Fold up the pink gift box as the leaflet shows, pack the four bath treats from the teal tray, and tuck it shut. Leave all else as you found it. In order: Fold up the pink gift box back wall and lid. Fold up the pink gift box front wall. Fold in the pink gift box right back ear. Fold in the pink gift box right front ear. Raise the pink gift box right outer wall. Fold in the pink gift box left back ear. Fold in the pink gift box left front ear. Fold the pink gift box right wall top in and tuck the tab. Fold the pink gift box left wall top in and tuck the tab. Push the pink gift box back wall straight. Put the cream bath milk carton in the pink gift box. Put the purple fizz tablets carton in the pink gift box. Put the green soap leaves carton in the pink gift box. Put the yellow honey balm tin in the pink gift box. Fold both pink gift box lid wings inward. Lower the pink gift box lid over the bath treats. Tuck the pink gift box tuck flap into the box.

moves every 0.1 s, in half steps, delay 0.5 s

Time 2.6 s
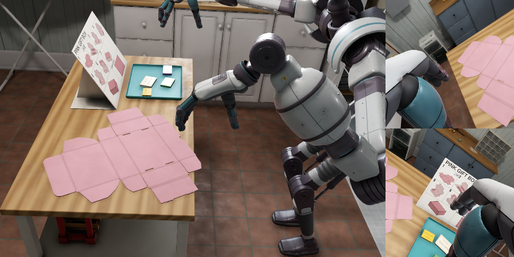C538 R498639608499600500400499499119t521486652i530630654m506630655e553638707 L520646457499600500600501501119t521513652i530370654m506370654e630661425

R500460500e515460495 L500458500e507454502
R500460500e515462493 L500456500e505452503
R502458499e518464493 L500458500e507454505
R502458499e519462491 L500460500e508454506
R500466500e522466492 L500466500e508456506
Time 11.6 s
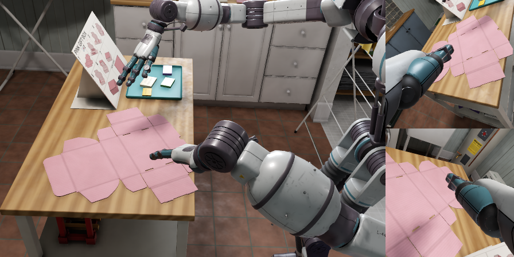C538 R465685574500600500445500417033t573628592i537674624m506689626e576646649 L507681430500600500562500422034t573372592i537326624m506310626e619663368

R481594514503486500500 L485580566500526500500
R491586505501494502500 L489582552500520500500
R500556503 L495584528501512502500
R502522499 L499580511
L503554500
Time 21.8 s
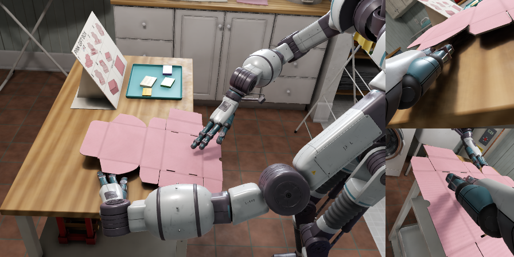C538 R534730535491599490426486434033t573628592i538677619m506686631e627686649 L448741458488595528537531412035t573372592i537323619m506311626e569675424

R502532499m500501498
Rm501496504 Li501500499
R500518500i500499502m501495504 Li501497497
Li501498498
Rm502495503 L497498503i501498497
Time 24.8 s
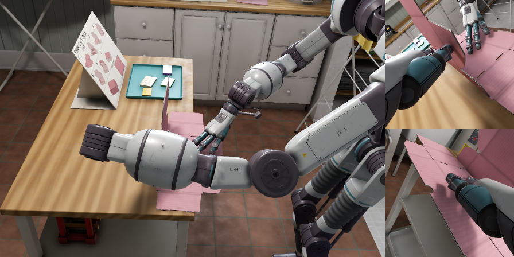C538 R532739533484598487426480436036t573628592i538677619m506692624e632690646 L468705470501600507464507407035t573372591i538323619m506311626e561662421

Rm499479519 L537534497494488502500t500500501
L521522497i501501501
Ri500500499 L506508500t498500501
Rm499479519 Lt499500501i501502502
Ri501500500m499479519 L493500501t498500500
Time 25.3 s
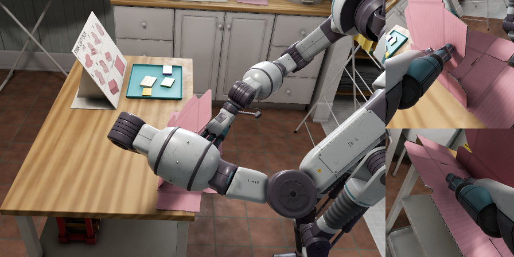C538 R532739533484598487426480436036t573628592i537678619m506691624e632690646 L483711470497600493462493408035t575372591i537322619m506311626e573671411

L473482502502508499500
Ri500500501 L456464504506514498500i501502502
Rm500479520 L463470503506510498500i501501502
L486492502502504499500i501501502
Li501500501
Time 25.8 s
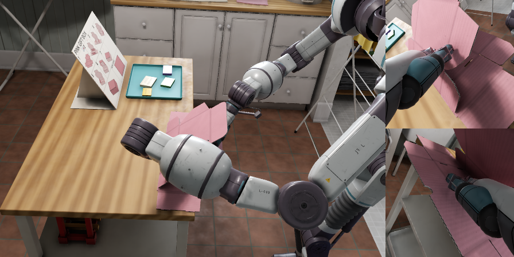C538 R532739533484598487426480436036t573628592i537677619m506690625e632690646 L487715470497600491466491406036t574372592i537322618m506311626e576673409

Ri500500499m499478520
Li501500499
Ri500499500
L496502501i500499499
L496502501
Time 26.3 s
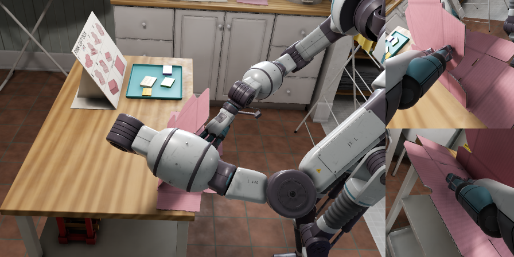C538 R532739533484598487426480436036t573628592i538678619m507690625e632690646 L480710471498600495460495409035t572372591i538324621m506311626e569669414

Ri500501500m499478519
Li501499499
hold
hold
L474486501506502498500
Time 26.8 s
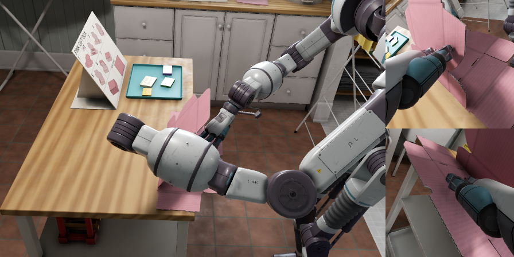C538 R532739533484598487426480436035t573628592i537677620m506690626e632690646 L480710470498600495460495409036t572372591i538323620m506311626e569668414

Ri500500499 L449472502512504495500
L438472498515498493500t498499500i500499498
Ri500499500 L442488497515490493500
Ri500500501 L451502495516482494500t501500500
Ri500500501 L458510494517478496500t500499500i500498498
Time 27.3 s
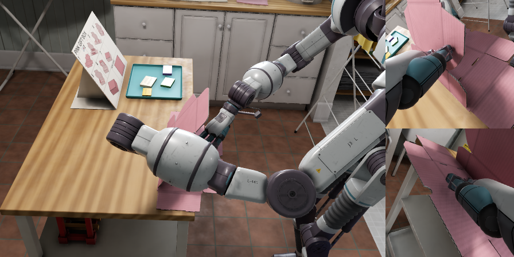C538 R532739533484598487426480436036t573628592i537678619m506690626e632690646 L480710470498600495460495409036t572372591i538322619m506311626e567667415

L462520493519478497500t499499500i500498498
Ri500499500 L463522497519476497500t501500500i500498497
Ri500497503 L467528499517476498500i500499498
Ri500501498 L470532499516476500500
Ri500502497m499479519 L474536501516476500500t501501500i500498498
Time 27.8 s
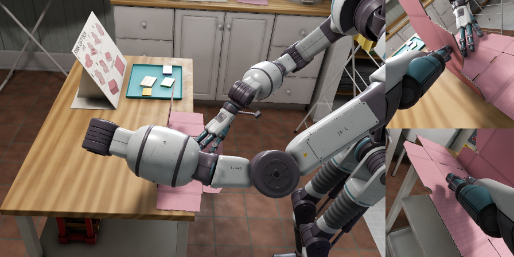C538 R532739533484598487426480436036t573628592i538678619m507689626e632690646 L465705471504599511467512406034t571372592i538324621m506311626e558660424

Ri500502496 L473534500513476499500i500498498
Ri500502496m499480519 L471532485508478501500i500498497
Ri501502495 L468524467504482502500i500498497
L467516447498486501500i500498497
Ri501502496 L472508431492488499500t500499500i500498498
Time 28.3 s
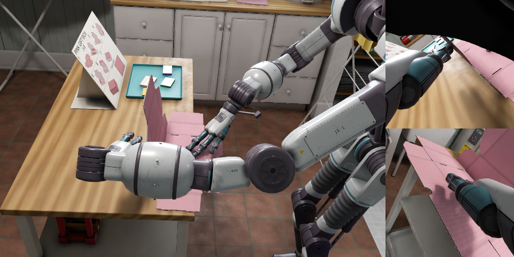C538 R532739533484598487426479436034t573628592i537675622m506689626e632690646 L457711471504596529488529405034t573372592i538324621m506311626e557661428

Ri500501500m499480519 L487496421487492501500
Ri499499503m499480518 L506486413484494500500i500498497
Ri499498503m499480518 L521476408483494499500e539514423
Rm499481518 L533472413483496499500i500500499
Rm499480518 L554468434485496497500i500501501
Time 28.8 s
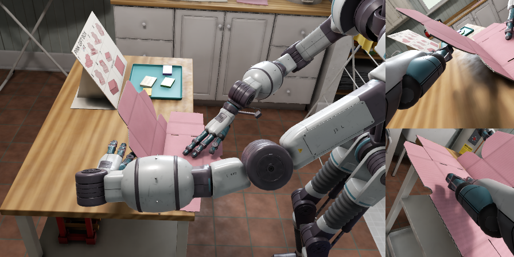C538 R532739533484598487426480436035t573628592i538677618m506690626e632690646 L449717463499594534504534406035t573372592i537323621m506311626e553655429

Rm499480518 L575468459488496495500
L594468480489498494500
Rm499479518 L600468496491500492500
L602468504493500492500
L602468504495498491500e578514435
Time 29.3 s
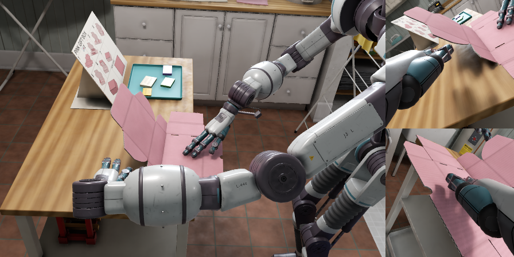C538 R532739533484598487426480436035t573628592i537677620m506690626e632690646 L454712439498598519510519402035t573372591i537322618m506311626e565660410

L602468504495498491500
Rm499479519 L602466504495500491500
L599466504492500491500
L592468505492498491500
L556480504
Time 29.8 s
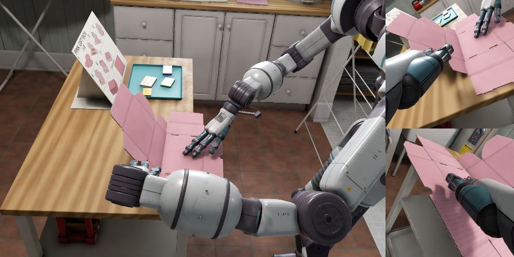C538 R532739533484598487426480436035t573628592i537677620m506690625e632690646 L480702435502600508512508401035t573372591i537323619m506311626e588668390

Rm499479520 L520494501
hold
hold
hold
Rm499479519
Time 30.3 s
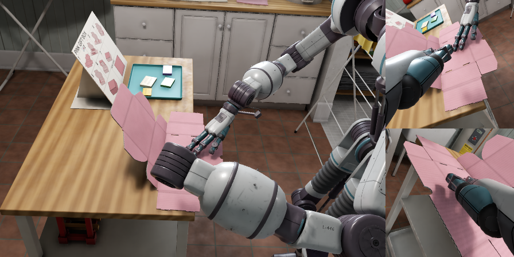C538 R532739533484598487426480436035t573628592i537677620m506690625e632690646 L506694436507600500514499401035t573372591i537323619m506311626e605667377

R498514501 L506502522498496494500
R489498494 L520504560492488488500
R485480492m499480517 L529504586487482485500
R485466492m499482515 L533504596486478483500
R507460508505494490500m499486511 L533502596487478482500
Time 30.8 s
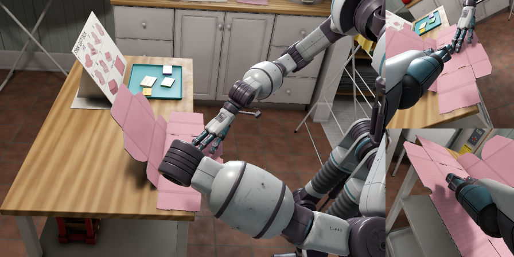C538 R532739533484598487426479436035t573628592i537677620m506689626e632690647 L507693436508600501514500401035t573372591i537323619m506311626e605667377

R540462534499482496500m499492506 L532504594487480482500
R564474561494472502500m500510492 L526508594487482482500
R571490576491466505500m501517486 L517518596489484481500
R565502578488466505500m501516487 L502530585489488481500
R551510575487468503500m501511489 L485542566490492482500
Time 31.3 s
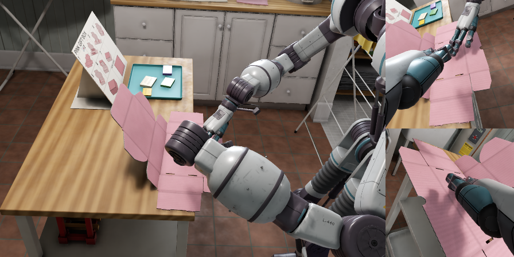C538 R530732531487599489426483435026t573628592i537677620m506672643e627689647 L514694454521598493528488405035t573372591i537323619m506311626e600670382

R538512568489472502500m500507492 L477548549493496482500
R529516554489480502500 L479542537495498485500
R524518543489484502500 L484534530496498490500
R521520537490486504500 L485528529496498493500
R519520534490488504500e527494506 L487528530496498493500
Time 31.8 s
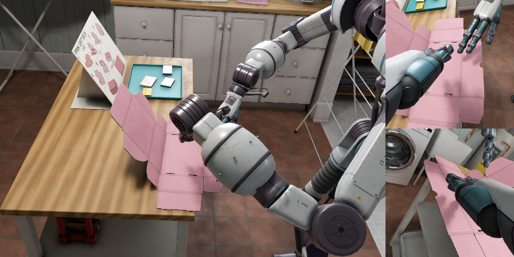C538 R546728548486597480446476419032t573628592i537677620m506684632e634660672 L519698478539591486537471412035t573372591i537323619m506311626e588675397

R522530529487488503500e544520499 L490520519
R527538519483488504500e552540489 L497510508499500498500
R529542515480490507500e558552481
R533546511478490508500e569566472
R539556511474488509500e574580460
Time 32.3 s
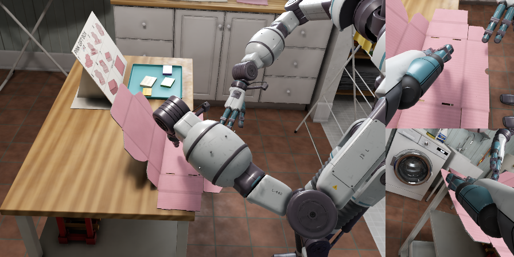C538 R553732560486594469463466414035t573628592i537677620m506690626e636645679 L514707487550585483535462415035t573372591i537323619m506311626e581677408

R535552510477492507500e558568463
R517526504487496503500
hold
hold
hold
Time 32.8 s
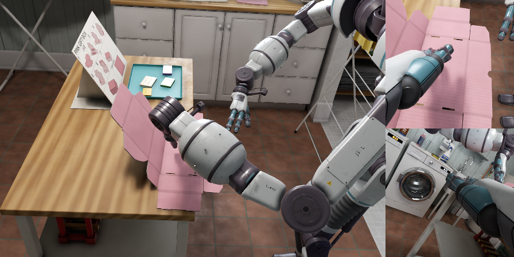C538 R560742564485586451474448418035t573628592i537677620m506690626e653661673 L513709489551584482535461415035t573372591i537323619m506311626e580678409

hold
hold
R503502500 L503500500
hold
hold
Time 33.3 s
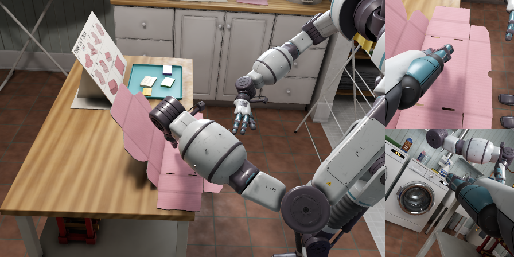C538 R563746564484581443478441422035t573628592i537677620m506690626e657665671 L513709489551584482535461415035t573372591i537323619m506311626e580678409

hold
R496534493491500502500 L500522500
R490568482483500504500 L501544502
R488584474478500506500e508598421 L504548502
R476570473480500507500e494584426 L500534500
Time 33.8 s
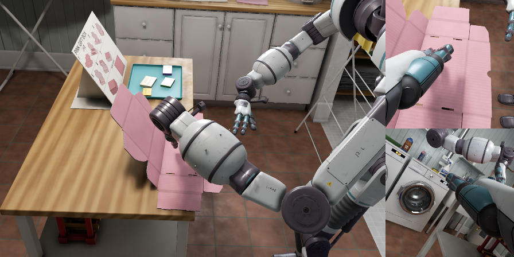C538 R564746564484581443478441422035t573628592i537677620m506690626e657665671 L514709489551584482535461415035t573372591i537323619m506311626e580678409

R463544466487500503500e476560442 L499532498
R450518461 L503538500
R439494460 L503530500m496501502
R446488465 Lm495502503
R465470480504502499500 Lm494504505
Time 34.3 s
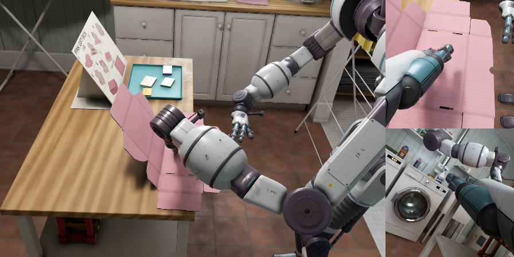C538 R560760560481570432482429432035t573628592i537677620m506690626e658684656 L514717489551584482535461415035t573372591i537323619m507311626e582680410

R485452495507502499500e488468535 L503514503m493504505
R497444503513500497500 Lm492505506
R495436507519500494500 Lm491505506
R488430510524500495500 Lm491506507
R479430513529498494500m500503497 Lm490506507
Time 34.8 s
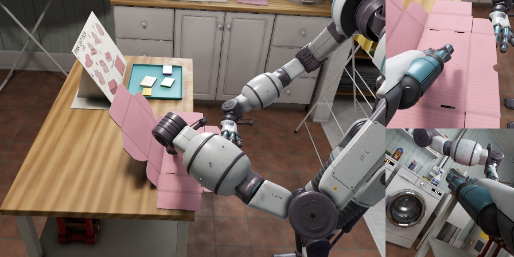C538 R548759550481570431481429433035t573628592i537677620m506689626e649690649 L513720489548587487537467413037t573372591i537323619m513308622e585682409

R475430514532498491500m499503497e435410556 Lm489506507
R471432515533500490500e439422542 Lm488507508
R465434512533500490500m498502497e440436528
R460438508535500488500e434448515 Lm487508509
R453444507535500488500m498503496 Lm486509510
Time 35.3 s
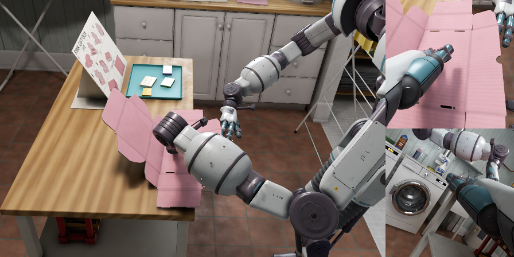C538 R547744553485583447478445420035t573628592i537677620m507688627e640671665 L513720489547587489538468413036t573372591i537323619m512308623e586682408

R446452505535500488500m497503497 Lm488510511
R438464501533498490500m496503496 Lm489511512
R435476498529498491500
R441494499520496493500m494502497 Lm492513514
R449510502515496495500m494502497 Lm493514514
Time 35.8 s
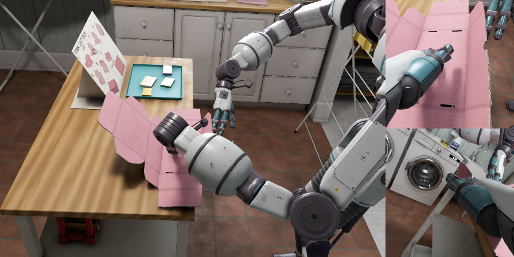C538 R539728557493597476475475406035t573628592i537677620m508689627e623655672 L513720489547587489537469413037t573372591i537323619m506307621e586682409

R469512503m493501498 Lm493514515
R490506501 Lm494515515
R523496499493506501500
R551496498483510504500m494500500 Lm495514515
R567512500473510505500m495501499 Lm494516516
